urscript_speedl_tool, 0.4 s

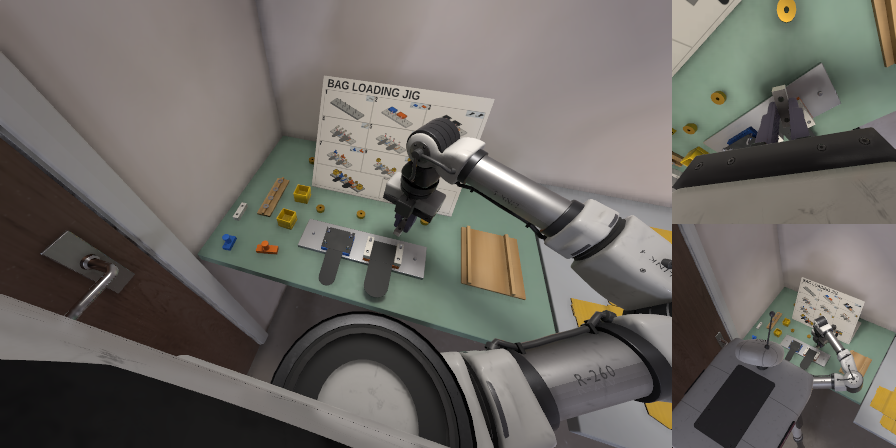R 159 472 347, 0 100 0, 78 0 -62, 15. Base. Camera 1376, 0 81 59, 100 0 0

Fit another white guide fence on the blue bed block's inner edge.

speedl(in_tool([-0.160, -0.158, 0.006, 0.00, 0.00, -0.66]), a=5)
rq_move(255)
set_base([0.000, 0.000, 0.000])
